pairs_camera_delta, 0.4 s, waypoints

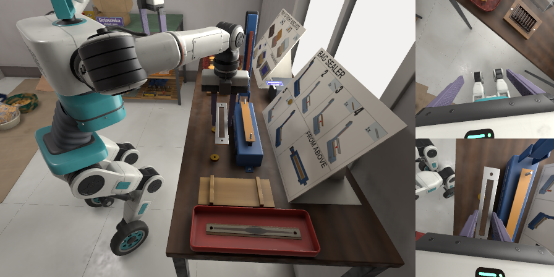R 46 -56 701, -2 75 66, 100 4 -2, 39. L -225 -426 927, -1 75 66, 67 49 -55, 128. Base. Camera 504, 1 -75 -66

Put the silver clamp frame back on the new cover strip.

R: position x=+71 y=-28 z=-16 rotation rx=-0.1 ry=+0.3 rz=-0.4 grip=-12 | L: position x=+0 y=+0 z=+0 rotation rx=-0.1 ry=+0.0 rz=+0.0 | base forward=+0 left=+0 turn_left=+0.0
